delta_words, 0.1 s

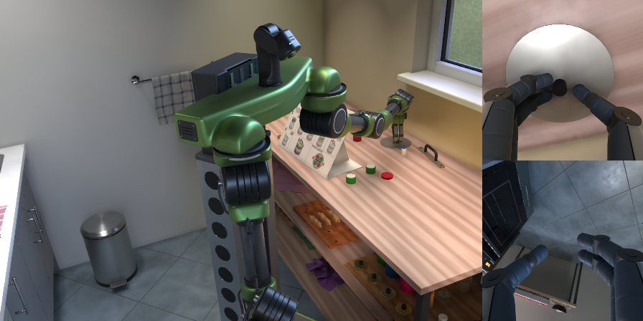R -56 857 528, -2 87 -50, 80 31 51, 36, tips 0 -27 145, 12 26 147, -12 26 147. L 648 962 1977, 0 100 -1, 7 0 100, 24, tips 0 21 145, 12 -20 146, -12 -20 146. Base. Camera 1762, -4 45 89, 100 9 0

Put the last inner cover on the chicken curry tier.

R right 0 open 1t500500500i500500500m500500500 L down 2 tipaway 0 close 5t500496499i500503499m500504499 B500500500
